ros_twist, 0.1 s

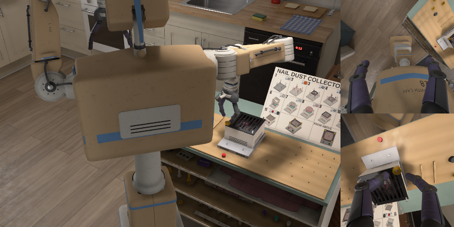R 260 -417 156, -1 1 -100, 91 42 0, 37, tips 0 -27 146, 0 26 147. L 273 70 559, 0 0 -100, 0 -100 0, 126, tips 0 75 146, 0 -74 147. Base. Camera -1076 139 1148, 81 -17 -56, -22 -97 -2

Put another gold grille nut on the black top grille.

right_twist: {linear: {x: -0.008, y: -0.004, z: 0.001}, angular: {x: 0.02, y: -0.02, z: 0.00}}
right_gripper: {position: 0.036}
right_thumb: {thumb_x: 0.000, thumb_y: 0.000, thumb_z: 0.000}
right_index: {index_x: 0.000, index_y: 0.000, index_z: 0.000}
left_twist: {linear: {x: -0.012, y: -0.005, z: 0.003}, angular: {x: 0.02, y: -0.03, z: 0.00}}
left_gripper: {position: 0.126}
left_thumb: {thumb_x: 0.000, thumb_y: 0.000, thumb_z: 0.000}
left_index: {index_x: 0.000, index_y: 0.000, index_z: 0.000}
cmd_vel: {linear: {x: 0.095, y: 0.100}, angular: {z: 0.00}}
